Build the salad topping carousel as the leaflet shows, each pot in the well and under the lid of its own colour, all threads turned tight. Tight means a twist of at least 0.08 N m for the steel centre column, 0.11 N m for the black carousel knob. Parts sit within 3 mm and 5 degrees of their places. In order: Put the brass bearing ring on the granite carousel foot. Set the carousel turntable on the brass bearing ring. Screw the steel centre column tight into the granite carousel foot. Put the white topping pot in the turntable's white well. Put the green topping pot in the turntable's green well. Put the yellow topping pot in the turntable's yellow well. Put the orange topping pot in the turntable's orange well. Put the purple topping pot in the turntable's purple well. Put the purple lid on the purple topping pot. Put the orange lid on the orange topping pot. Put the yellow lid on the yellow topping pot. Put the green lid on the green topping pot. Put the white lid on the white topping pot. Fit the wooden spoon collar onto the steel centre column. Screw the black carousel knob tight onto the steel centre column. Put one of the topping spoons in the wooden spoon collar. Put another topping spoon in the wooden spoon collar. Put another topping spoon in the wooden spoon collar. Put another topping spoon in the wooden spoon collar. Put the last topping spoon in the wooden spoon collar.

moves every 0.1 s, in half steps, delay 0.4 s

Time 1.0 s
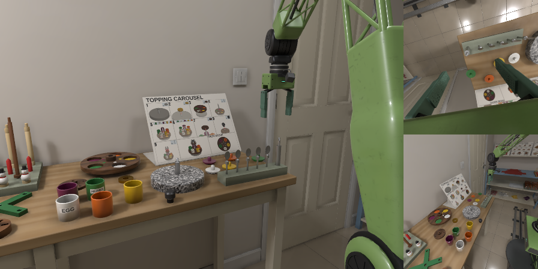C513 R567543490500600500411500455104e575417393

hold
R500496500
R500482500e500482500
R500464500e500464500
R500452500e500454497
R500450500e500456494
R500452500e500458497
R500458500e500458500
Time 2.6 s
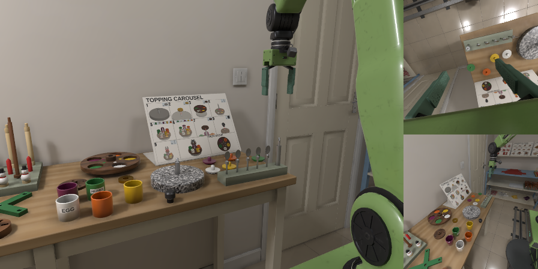C513 R567523490500600500411500455104e575398393

B500501503
B500502513
B500504522
B500503521
hold
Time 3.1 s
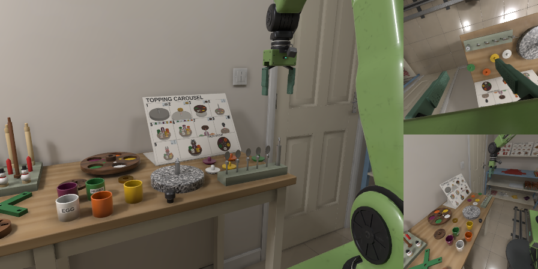C513 R567523490500600500411500455104e575397394

hold
hold
hold
hold
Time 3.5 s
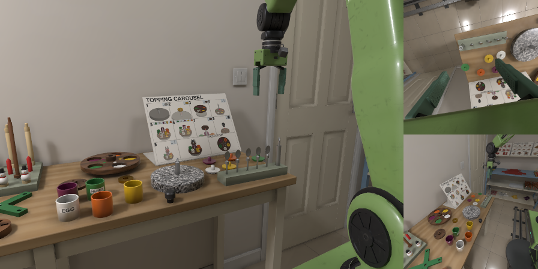C513 R557523489500600500413500451104e570397392

R489506498500500500460
R474512495500500500460
R452522493500500500460
R435530491500500500465
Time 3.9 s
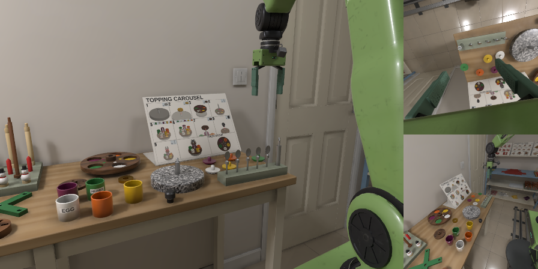C513 R557523489500600500413500450104e570397392

R418536488
R409540486
R406542483
R405544484
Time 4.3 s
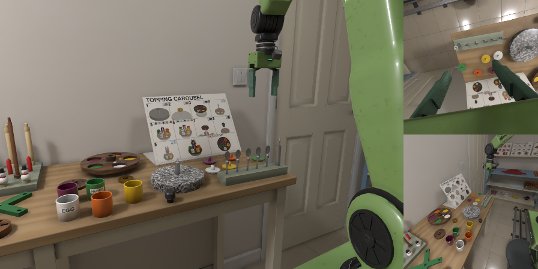C513 R552526488500600500413500450084e568398393

R406544486
R406544486
R405544484499498501500
R405542484
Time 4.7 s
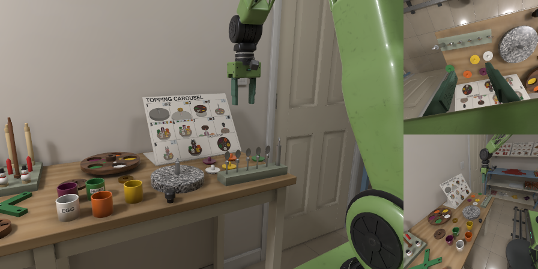C513 R533534485501600500413501450062e560400398

R405542484
R405542484501500501500
R405544484
R405544484
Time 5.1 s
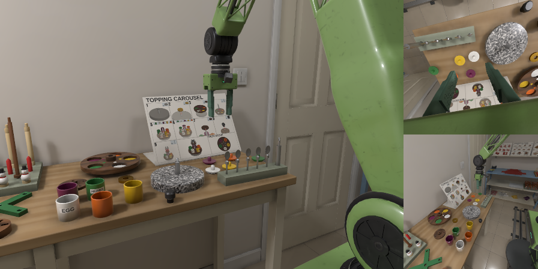C513 R513544482501600500413500450062e548404403

R405544484
R405544484
R406542486
R406544486500498500500
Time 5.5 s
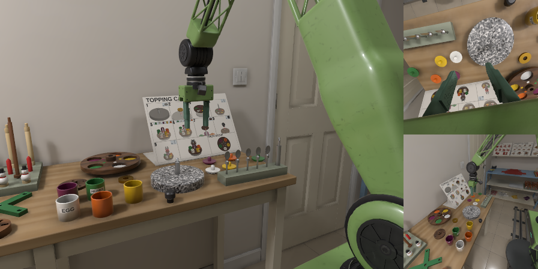C513 R492553478501600500414500450062e535409408

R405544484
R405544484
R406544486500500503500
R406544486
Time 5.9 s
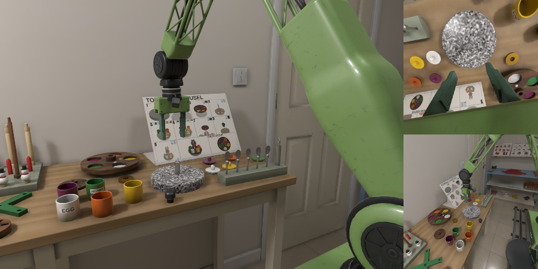C513 R472562475501600500414500450062e521416412

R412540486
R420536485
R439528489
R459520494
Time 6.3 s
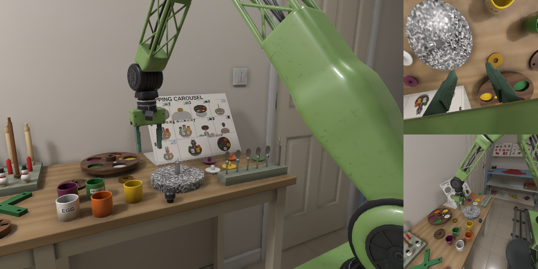C513 R452572472501600500414500449062e505424414

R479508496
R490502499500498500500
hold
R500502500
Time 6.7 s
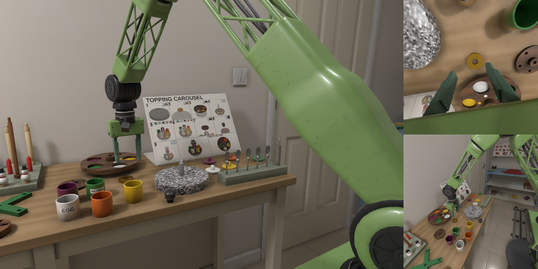C513 R435580469500600500414500449062e493432415

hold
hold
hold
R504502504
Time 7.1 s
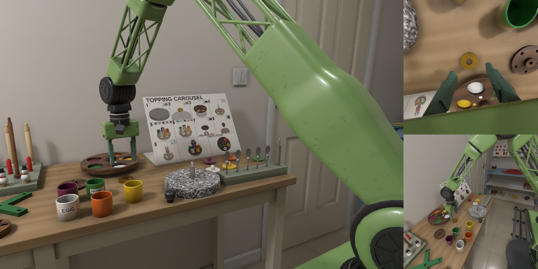C513 R432581468500600500414500448062e491434415

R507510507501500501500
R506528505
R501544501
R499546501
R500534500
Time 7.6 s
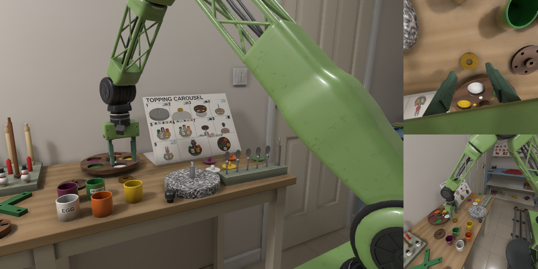C513 R432581468500600500414500448062e491434416

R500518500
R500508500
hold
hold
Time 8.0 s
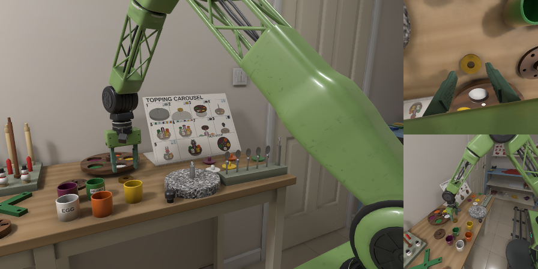C513 R433589469500600500414500448062e488437419

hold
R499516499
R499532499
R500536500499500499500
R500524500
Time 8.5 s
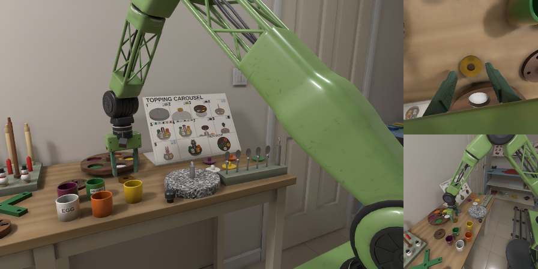C513 R433591469500600500414500448062e487439420

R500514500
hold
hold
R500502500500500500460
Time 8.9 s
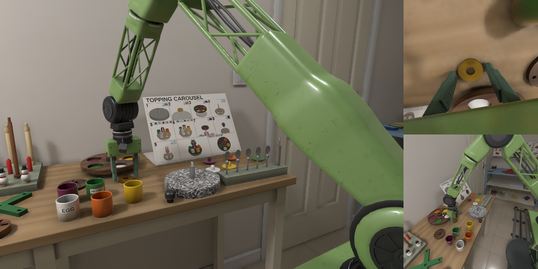C513 R433596469500600500414500448062e485442422

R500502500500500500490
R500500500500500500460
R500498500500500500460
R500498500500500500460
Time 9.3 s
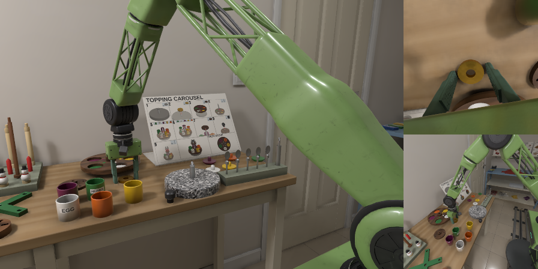C513 R433598469500600500414500448062e484443422

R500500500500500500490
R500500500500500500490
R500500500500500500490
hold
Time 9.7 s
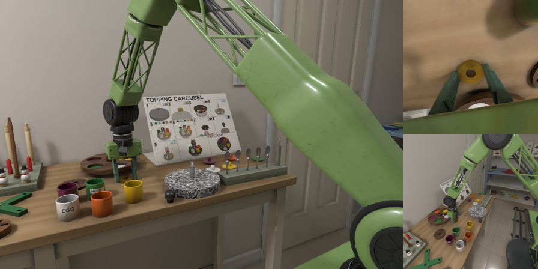C513 R433598469500600500414500448051e484443422

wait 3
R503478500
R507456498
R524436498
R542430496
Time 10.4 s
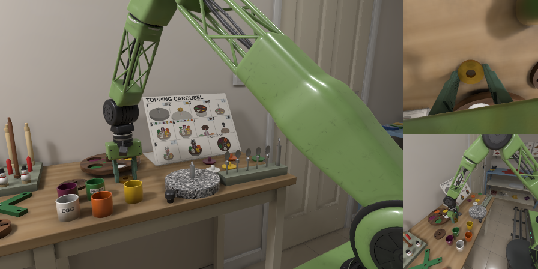C513 R433598469500600500414500448050e484443422

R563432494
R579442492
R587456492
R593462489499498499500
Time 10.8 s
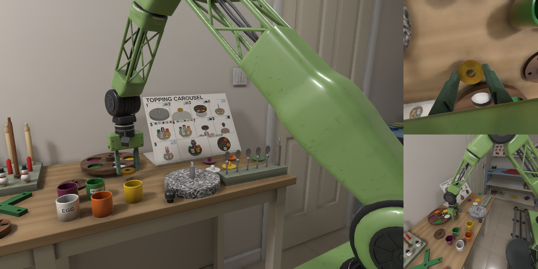C513 R436589469500600500414500448050e489438419

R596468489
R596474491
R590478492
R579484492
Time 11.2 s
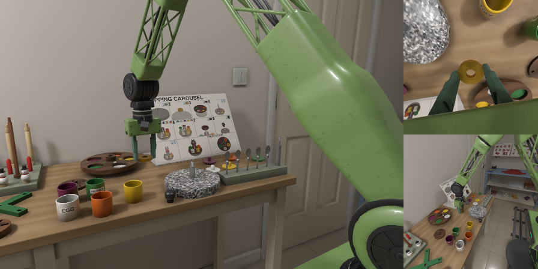C513 R453577467500600500414500448050e503426415

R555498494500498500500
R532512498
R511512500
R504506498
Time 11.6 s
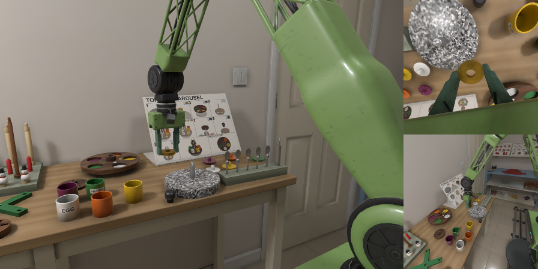C513 R473572465500600500415500448050e516417411

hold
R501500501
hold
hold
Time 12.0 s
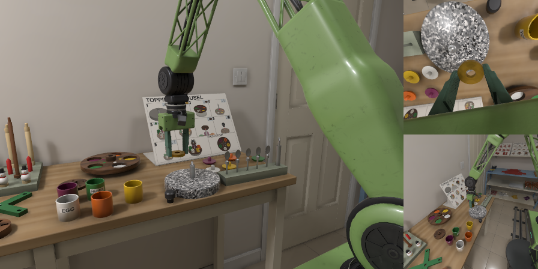C513 R479573464500600500415500447050e520416412

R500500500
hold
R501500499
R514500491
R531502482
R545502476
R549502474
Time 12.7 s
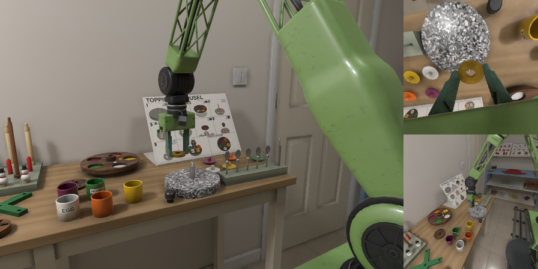C513 R479574465500600500415500447050e520416412

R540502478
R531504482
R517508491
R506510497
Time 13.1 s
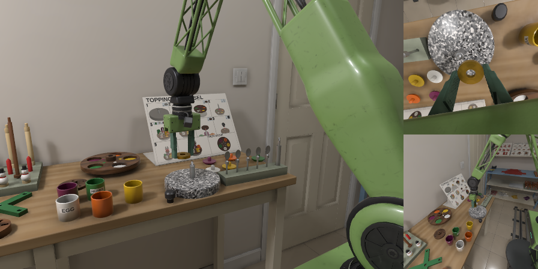C513 R485574461500600500415500447050e523414411

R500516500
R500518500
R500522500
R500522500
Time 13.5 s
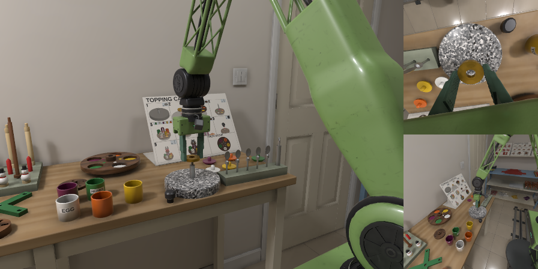C513 R492575458499600500415499447050e526413410

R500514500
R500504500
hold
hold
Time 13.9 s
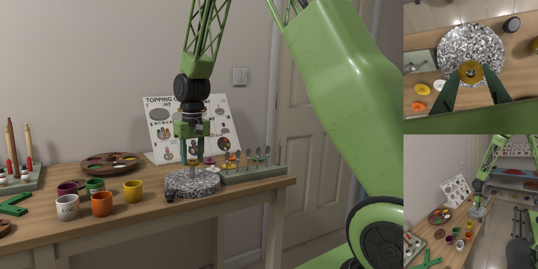C513 R492579458500600500415500447050e524415412

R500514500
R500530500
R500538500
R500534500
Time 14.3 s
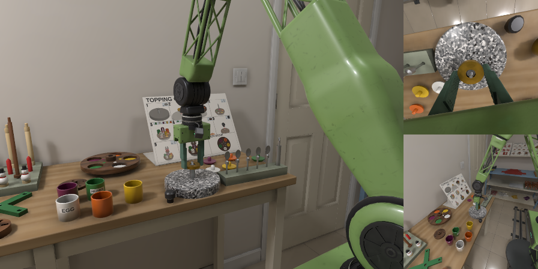C513 R492581458500600500415500447050e523416414

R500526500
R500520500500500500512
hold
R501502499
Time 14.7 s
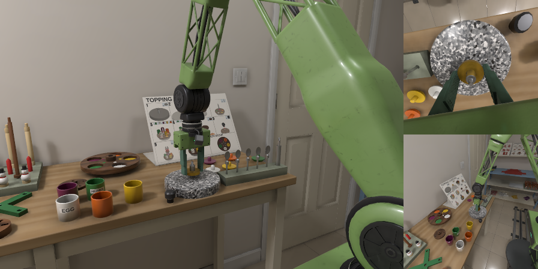C513 R492587458500600500415500447050e521419417

hold
R500502500
hold
hold
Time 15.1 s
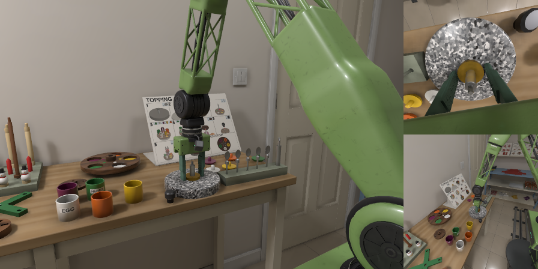C513 R491591458500600500415500447062e519421420

R500478500
R499452501
R494424503
R485416508500500500492
R460432522
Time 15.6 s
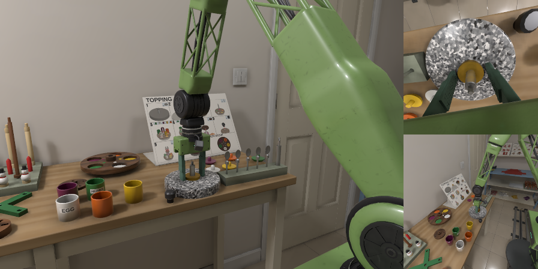C513 R492591458500600500415500447062e519421420

R433460536
R414492548
R408506548
R407516550500502500500
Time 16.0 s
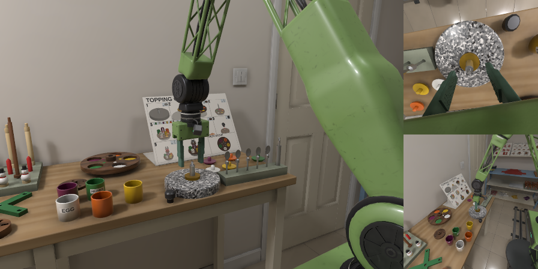C513 R490577458500600500415500447061e525414411

R407518550
R405516551
R405516551
R407516550
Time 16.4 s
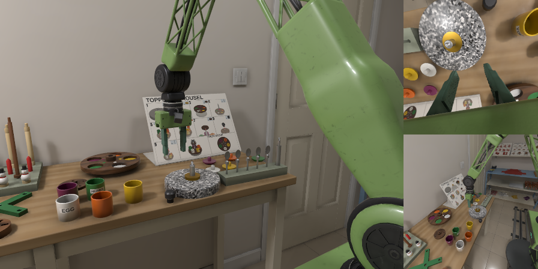C513 R474572467500600500415500447054e518417412

R407516550
R405516551
R407514550
R408514551
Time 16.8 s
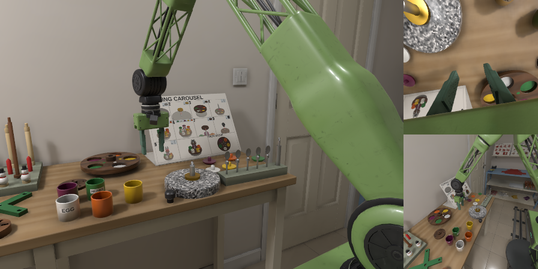C513 R453575478500600500415500448054e505427419

R407516550
R412516547
R422514542
R440510534
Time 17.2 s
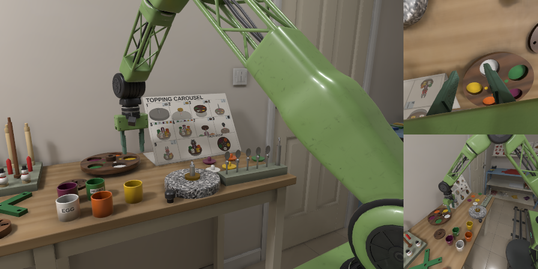C513 R433578489500600499415500448054e493439426

R457508523
R478502512
R492500503
hold
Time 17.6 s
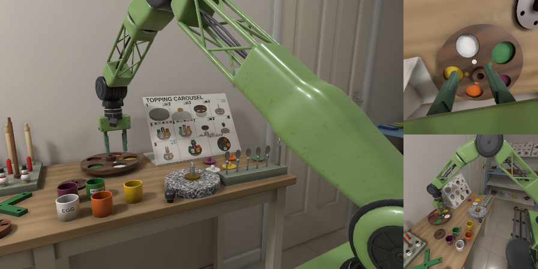C513 R415581498500600499415500448054e482452432

hold
hold
R500520500
R501538499
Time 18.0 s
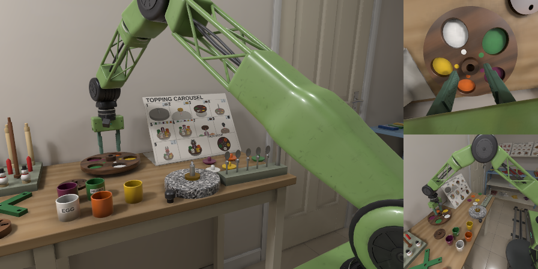C513 R409582502500600500415500448054e479457434

R501542499
R501530499
R500514500
hold
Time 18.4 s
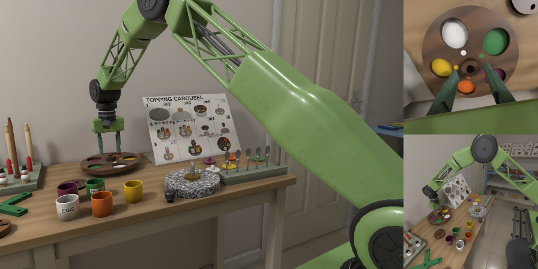C513 R409585502500600500415500448054e479458434

R500500500500502500490
R500502500500502500460
R500500500500500500460
R500500500500498500460
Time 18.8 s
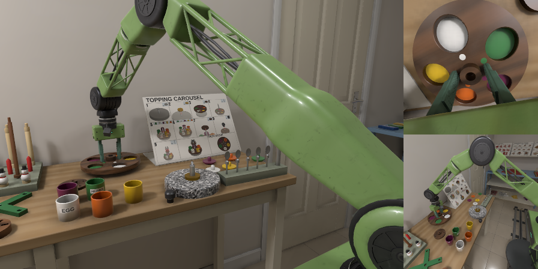C513 R409590501500600500415500448054e477461436

R500500500500500500490
R500500500500500500490
R500500500500500500490
hold
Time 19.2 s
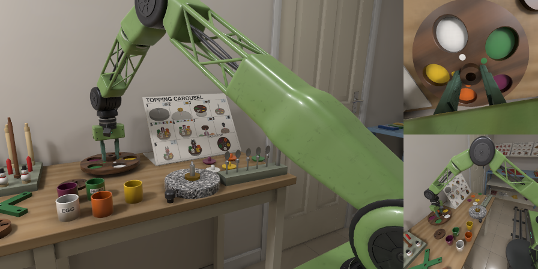C513 R409591501500600500415500448039e477461436

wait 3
R504476498
R514452494
R539434479500504500500
R563436466500506500500
R582446456500508500500
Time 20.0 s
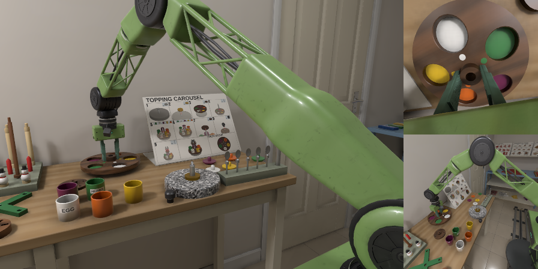C513 R409591501500600500415500448039e477461436

R592458452500510500500
R598472449499510499500
R599476447499510499500
R597478446499510499500
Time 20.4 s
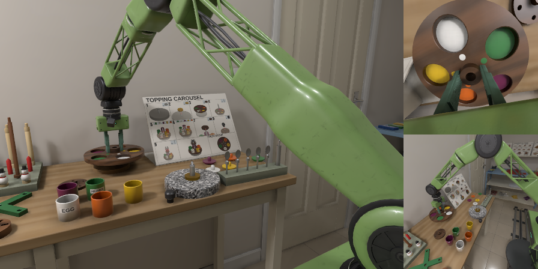C513 R417580497500600500413500450039e484450431

R597480446500510500500
R599482447500508500500
R599482447499508499500
R598482449499510499500
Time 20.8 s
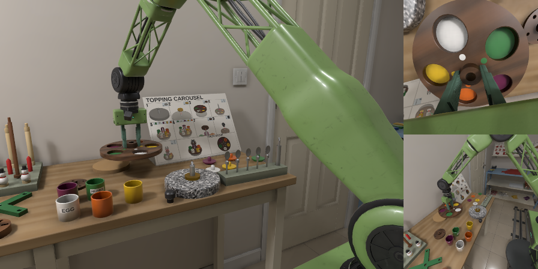C513 R437573487499600500410500456039e497434423

R599482447499510499500
R597480446499510499500
R596482448500510497500
R592488452500508497500
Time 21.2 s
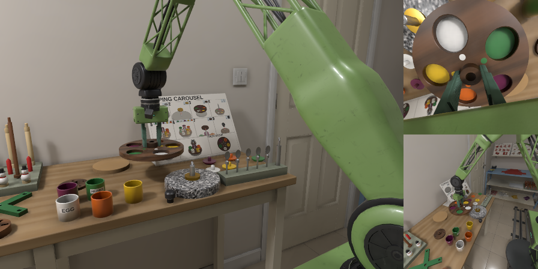C513 R458569475499600500407499462039e511422415

R582498456500508500500
R556514470
R526526486
R506524497
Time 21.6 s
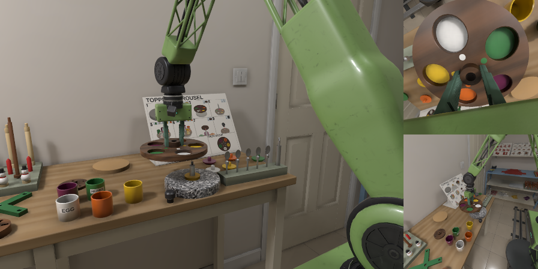C513 R479566464500600500405500470039e524412407

R503510500
hold
hold
hold
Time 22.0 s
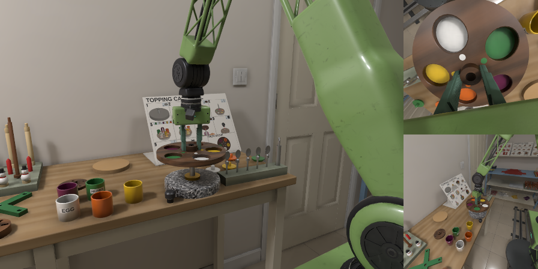C513 R491569458500600500404500473039e529409405

hold
R500506500500502500500
R500516500
R500520500
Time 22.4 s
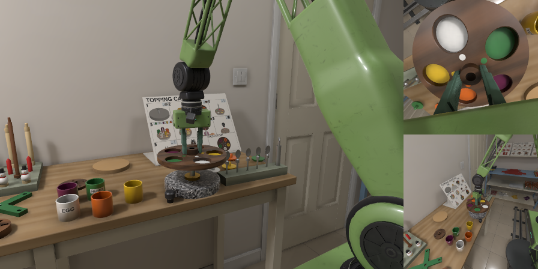C513 R491570458500600500404500473039e529410406

R500520500
R500520500
R500520500
R501512499
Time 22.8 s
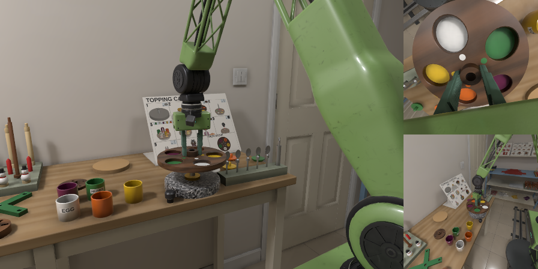C513 R491572458500600500403500474039e528411407

hold
hold
hold
R500518500
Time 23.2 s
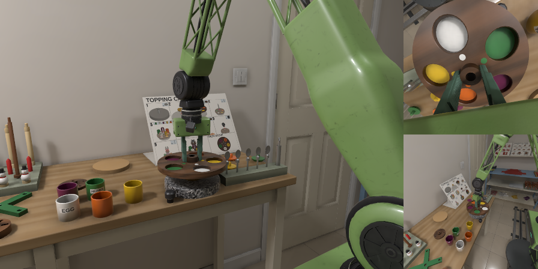C513 R491577458500600500403500474039e525413410

R500536500
R500538500
R500524500500502500515
R500512500
R500504500500500500500
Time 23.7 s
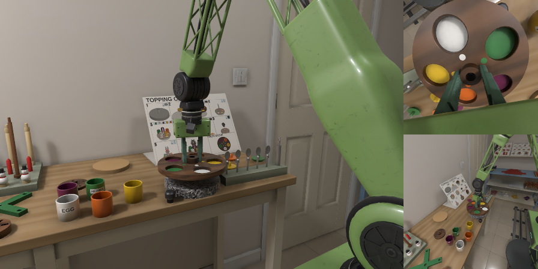C513 R492578457500600500403500474039e524414412

hold
R500502500
hold
hold
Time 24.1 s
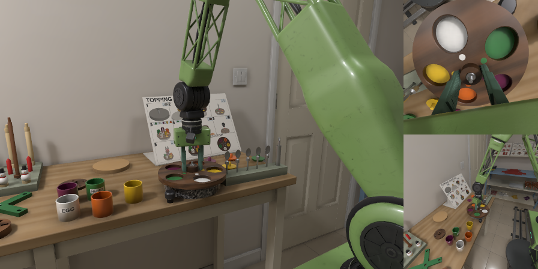C513 R491585458500600500403500475048e521418416

R500478500
R500454500
R501432499
R499428501
